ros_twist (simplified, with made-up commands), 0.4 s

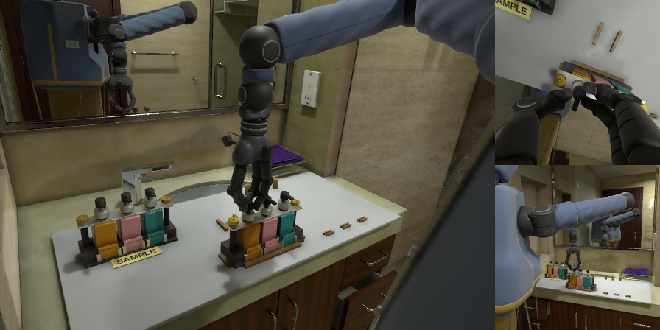R 589 -300 973, 0 0 -100, 6 -100 0, 15, tips 0 -19 176, 15 19 178, -15 18 178. Base. Camera 133 241 1348, 61 -70 -37, -74 -67 6

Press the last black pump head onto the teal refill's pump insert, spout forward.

twist: {linear: {x: 0.000, y: 0.002, z: 0.000}, angular: {x: 0.00, y: 0.00, z: 0.00}}
gripper: {position: 0.000}
thumb: {thumb_x: 0.000, thumb_y: 0.019, thumb_z: -0.008}
index: {index_x: 0.000, index_y: -0.015, index_z: -0.004}
middle: {middle_x: 0.000, middle_y: -0.013, middle_z: -0.005}
cmd_vel: {linear: {x: 0.000, y: 0.000}, angular: {z: 0.000}}
